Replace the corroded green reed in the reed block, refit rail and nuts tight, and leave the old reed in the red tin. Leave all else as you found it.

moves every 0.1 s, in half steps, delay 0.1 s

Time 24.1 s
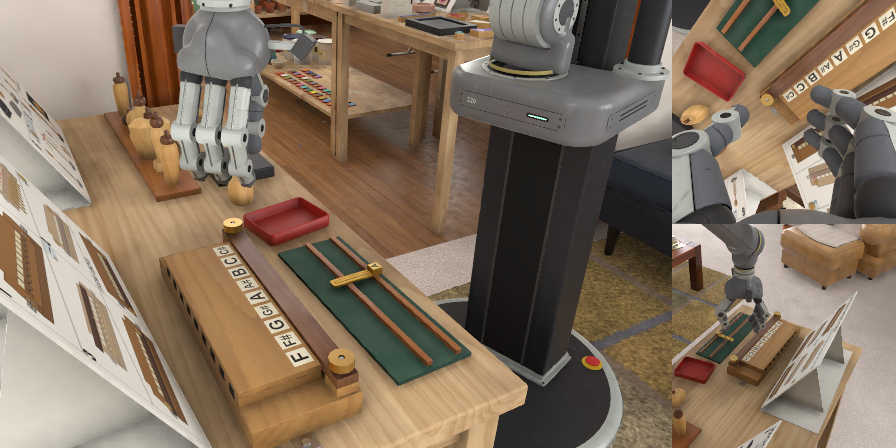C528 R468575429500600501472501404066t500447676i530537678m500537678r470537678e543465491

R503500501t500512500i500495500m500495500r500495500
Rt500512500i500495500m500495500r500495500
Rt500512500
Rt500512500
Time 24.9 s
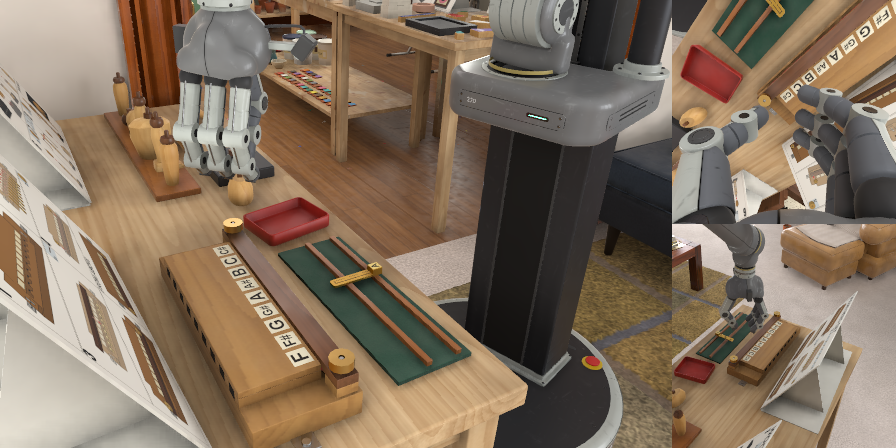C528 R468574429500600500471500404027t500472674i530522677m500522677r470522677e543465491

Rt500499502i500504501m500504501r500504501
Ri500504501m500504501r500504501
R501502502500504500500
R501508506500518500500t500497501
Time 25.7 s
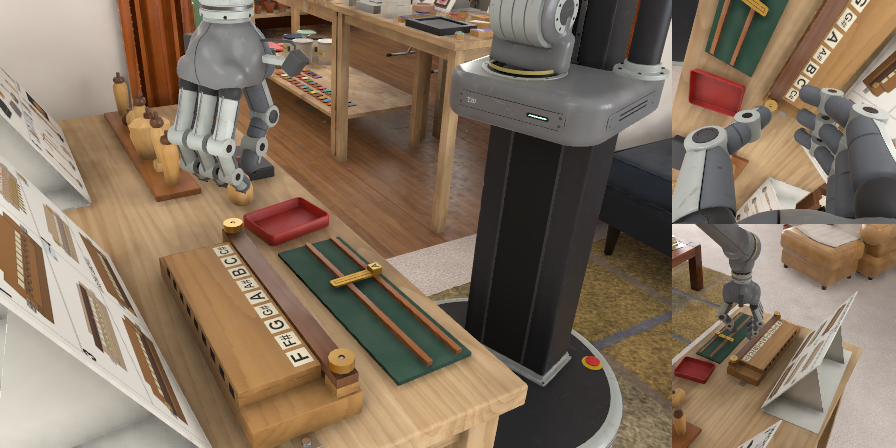C528 R468579431499600499440498420030t500472676i530526678m500526678r470526678e544465491

R497542523498590504500
R496542524498592504500
R496542524499590503500
R497540523500586504500
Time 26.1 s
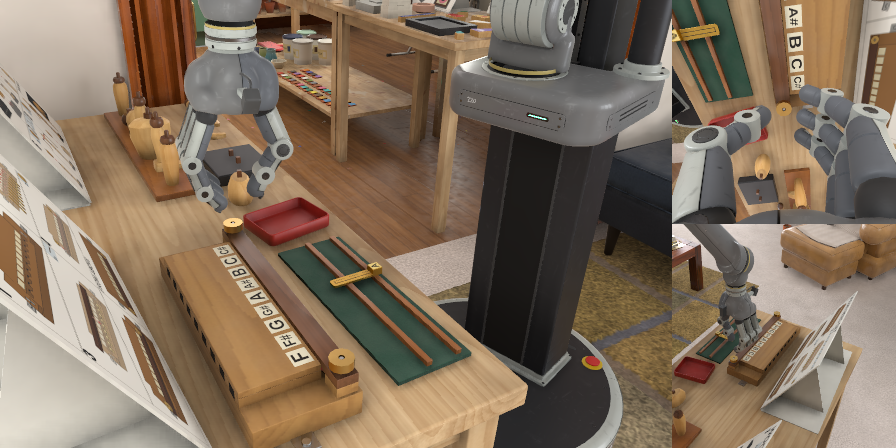C528 R466588436496600499403496477030t500472676i530526678m500526678r470526678e545467486

R498536520500580504500
R499526514500560504500
R497518511499540503500
R501514506501520502500
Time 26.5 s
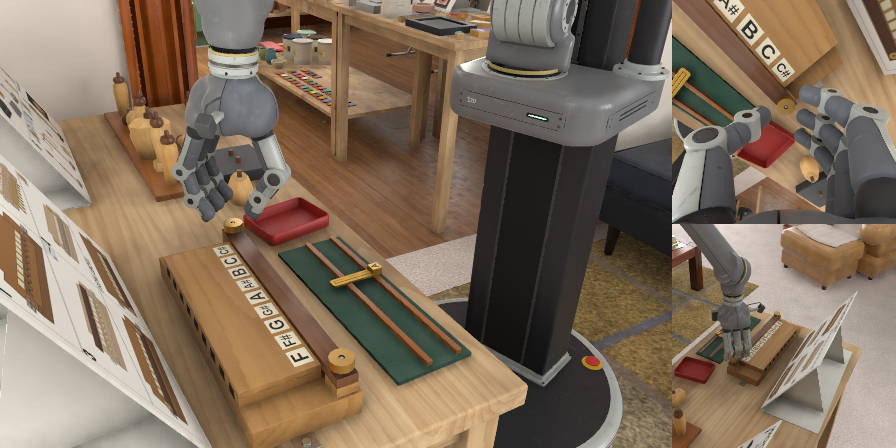C528 R465595440494600502405494529030t500472676i530526678m500526678r470526678e547469480

R502510503
hold
hold
R502502503
R501510502
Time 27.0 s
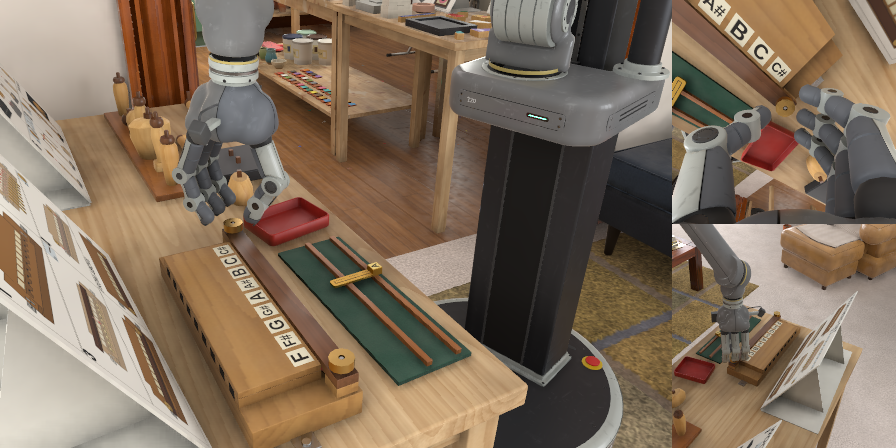C528 R465597440494600503406493535030t500472676i530526678m500526678r470526678e547470479

R500518500
R500522500
R501520502
R501512502498500501500
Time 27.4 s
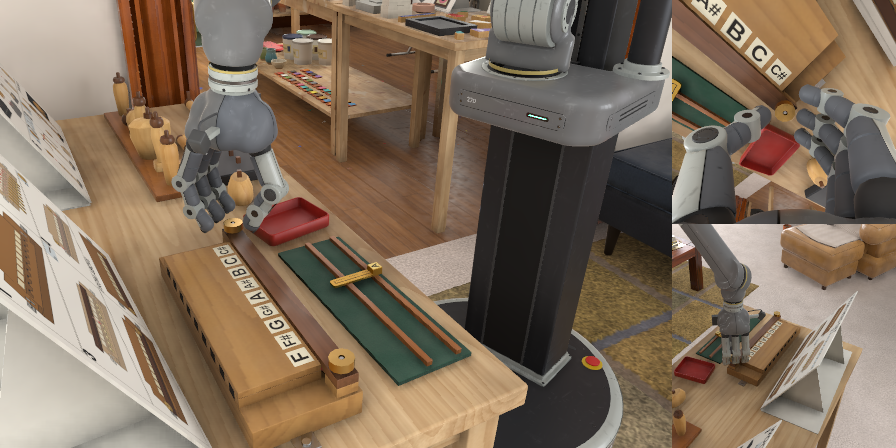C528 R465601440494600503406493534030t500472676i530526678m500526678r470526678e545472477

hold
hold
hold
Rt500505500i500495500m500495500r500495500
hold
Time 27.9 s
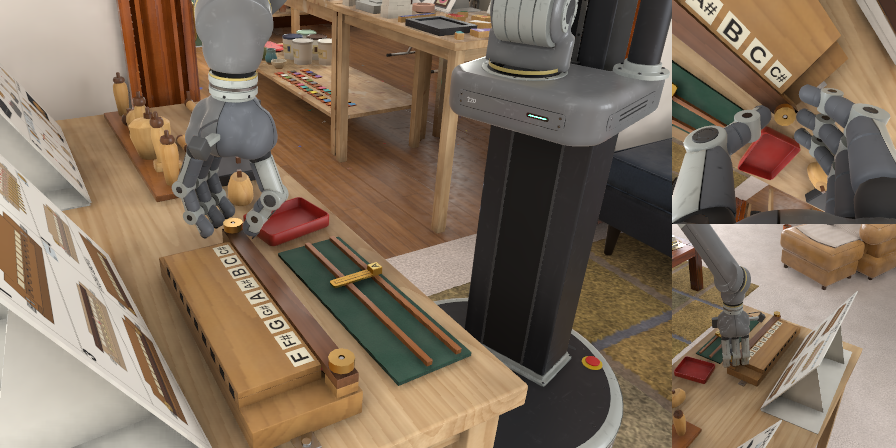C528 R464602440493600502406493534030t500472676i530526678m500526678r470526678e544473477

Rt500505500i500495500m500495500r500495500
Rt500505500i500495500m500500499r500495500
Rt500508497i500496499m500495498r500496499
Rt500517493i500493497m500489496r500493497
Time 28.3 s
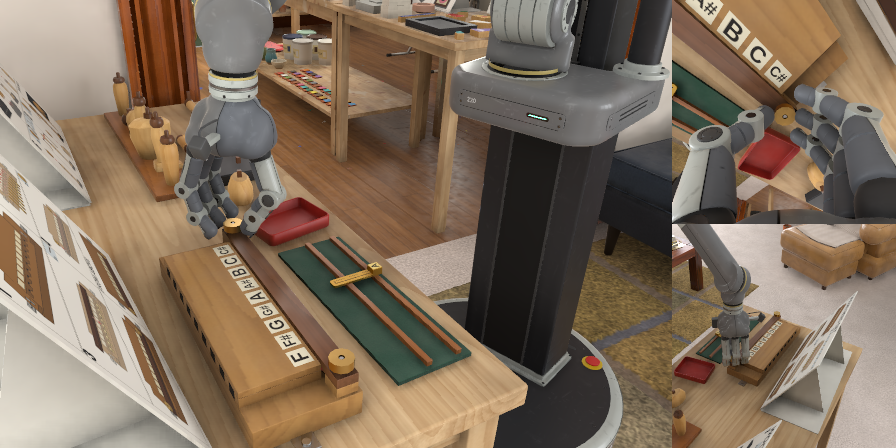C528 R464602440494600502406493534024t500477676i530519678m500524678r470519678e544472477

Rt500524489i500490496m500485496r500490496
hold
Rt500522490i500494498m500483495r500494498
Rt500522490i500496499m500481494r500496499
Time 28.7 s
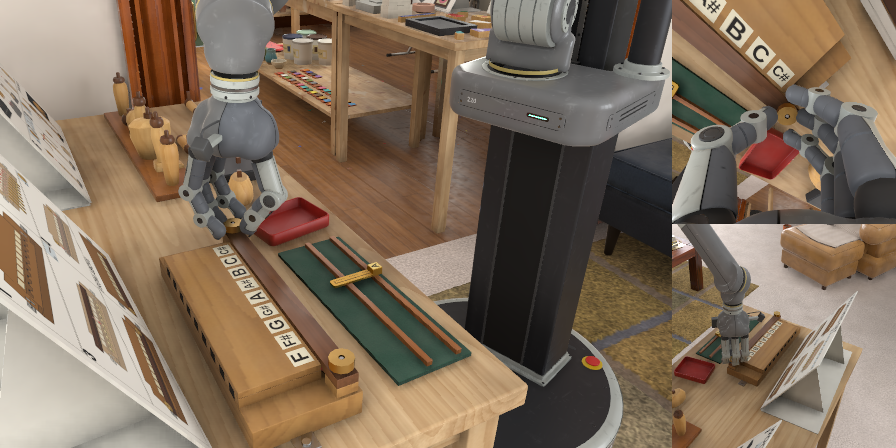C528 R465602440494600502406494534021t500480675i530510674m500525679r470510674e545473477

Rm500480494
Rt500521491
Rt500520491i500500501m500481494r500500501
R497498502499494503500t500518493i500502501m500482495r500502501
R497498502499478503500t500516494
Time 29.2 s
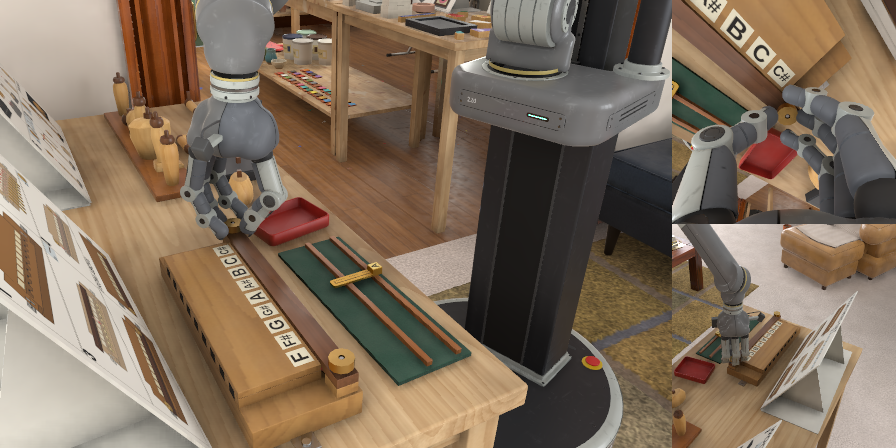C528 R465602440494600502406494533021t500481675i530507674m500525679r470507674e544473477

R498498504498460501500t500514494i500503500m500483495r500503500
R498500504500442500500t500512495i500503501m500486496r500503501
R498500504500424500500t500510496i500503501m500487496r500503501
R498500504498406501500t500511496m500486496
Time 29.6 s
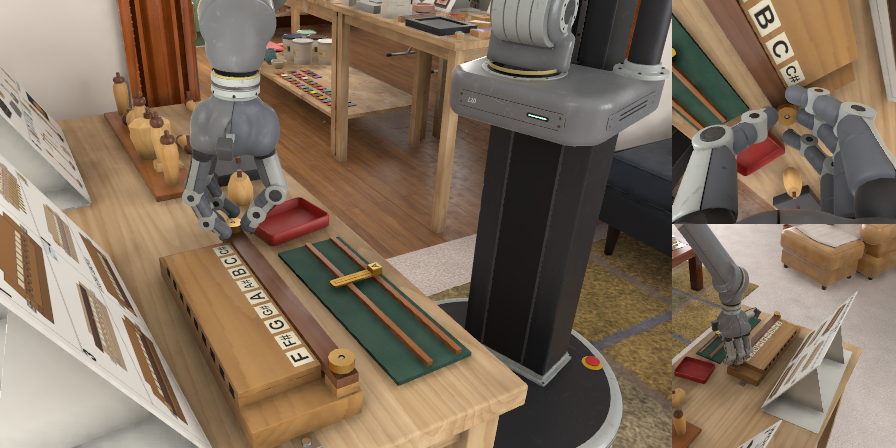C528 R465602440494600500400494497020t500481675i530510675m500525679r470510675e543471481

R498500504498398501500
R498500504498396501500t500513495m500485496
R497500502500394500500
R498500501500396500500
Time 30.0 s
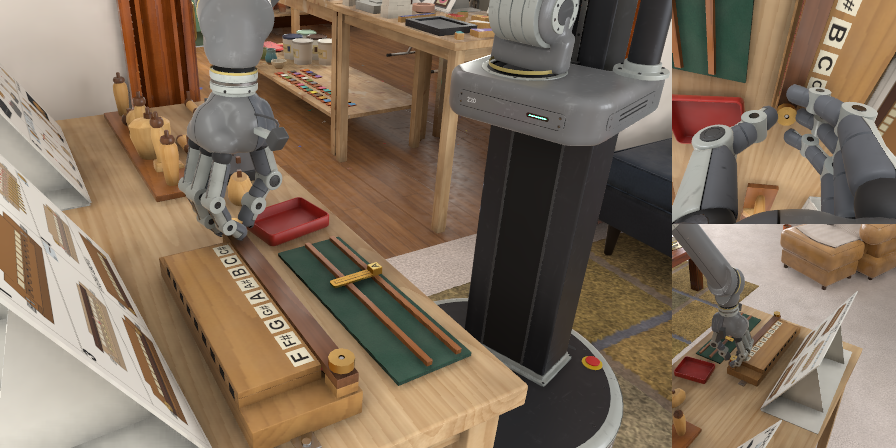C528 R465602441495600495430493429020t500480675i530512675m500524679r470511675e537470490

R498500501498398501500
R500500500498396501500
R499500498500396500500
R501500497500396500500t500512495
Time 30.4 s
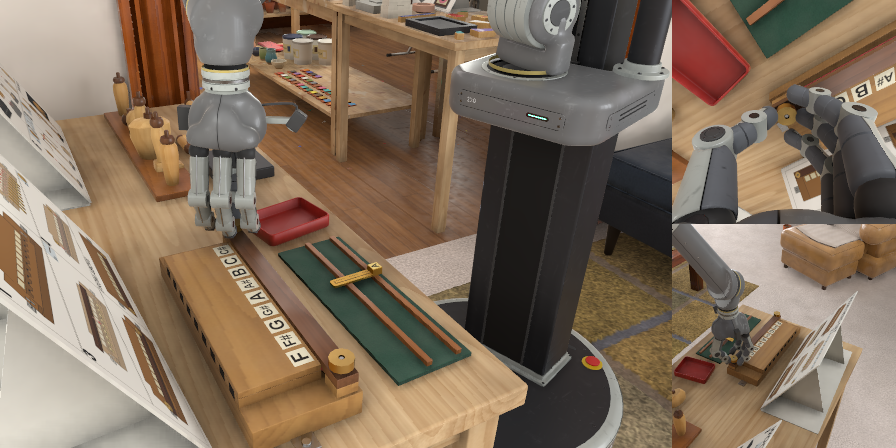C528 R464602441500600493502493400020t500481675i530512675m500524679r470512675e531471498

R502500499500394500500
R502500499500394500500
R503502498500394500500
R503500498500396500500t500511496m500486495
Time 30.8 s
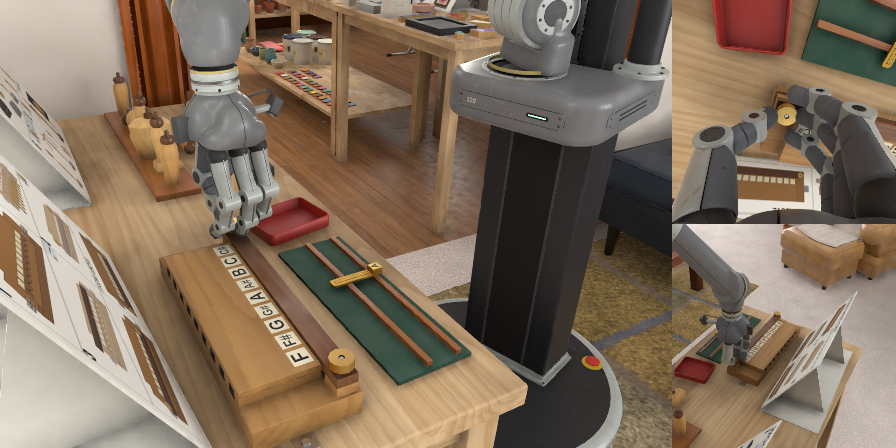C528 R463602441505600495574493433020t500480675i530512675m500524679r470512675e524474503

R504500500500396500500
R506502499500394500500
R504502500500410500500
R505500501500442500500
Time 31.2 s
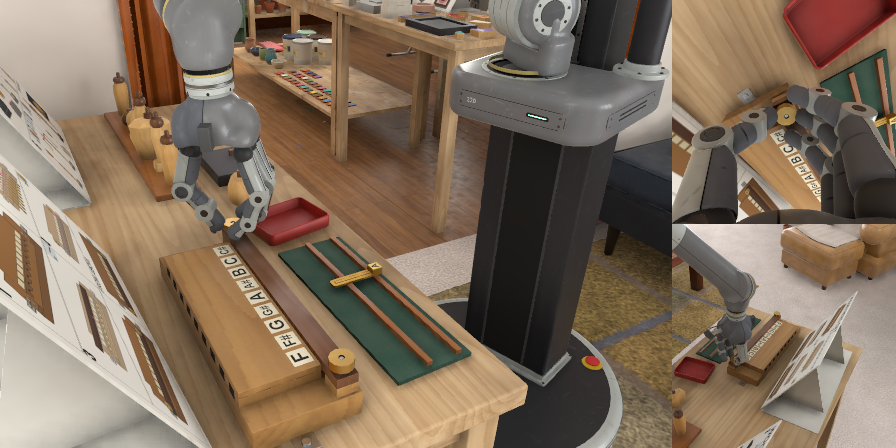C528 R463602440507600500600493505020t500480675i530512675m500524679r470512675e519478506

R507500503500464500500
R507500503500472500500
R507502503500474500500
R505502504500474500500
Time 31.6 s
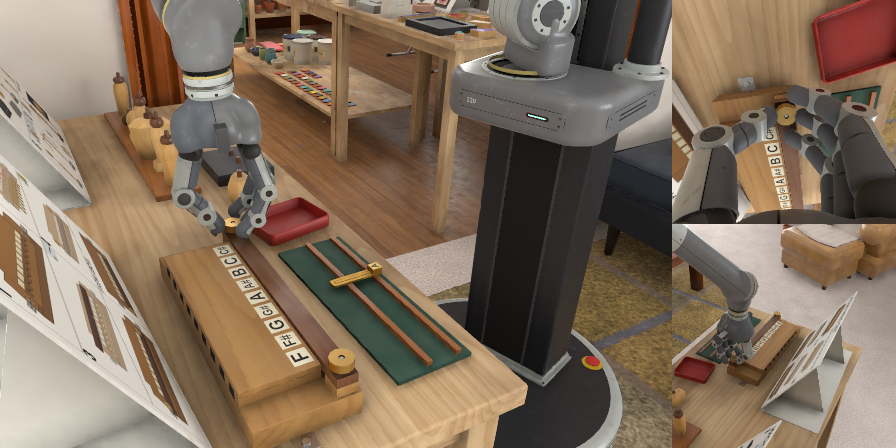C528 R463602440507600502594493533020t500480676i530512675m500524679r470512675e517480507

R507502503500474500500e460546496
R508504505502472499500e440566524
R506502506500476500500e433578536
R503500505t500513495m500486496e451562515
